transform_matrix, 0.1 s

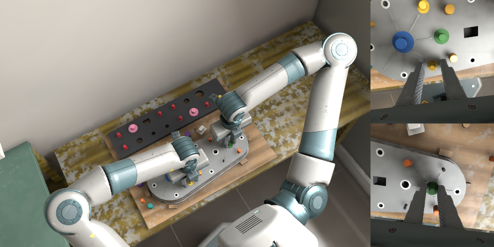R 378 -252 72, 0 0 -100, -26 -97 0, 22. L 373 -57 71, 0 0 -100, -25 -97 0, 32. Base. Camera 37 157 1292, 37 -26 -89, -69 -72 -8
right matrix: 0.967 -0.255 0.004 0.378 -0.255 -0.967 0.002 -0.252 0.003 -0.003 -1.000 0.072; gripper: 0.022
left matrix: 0.968 -0.252 -0.002 0.373 -0.252 -0.968 -0.001 -0.057 -0.001 0.001 -1.000 0.071; gripper: 0.032
base: 0.000 0.000 0.000

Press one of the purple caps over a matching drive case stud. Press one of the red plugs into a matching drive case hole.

right matrix: 0.973 -0.230 0.003 0.389 -0.230 -0.973 0.003 -0.256 0.002 -0.004 -1.000 0.096
left matrix: 0.982 -0.188 -0.002 0.382 -0.188 -0.982 0.000 -0.048 -0.002 0.001 -1.000 0.095
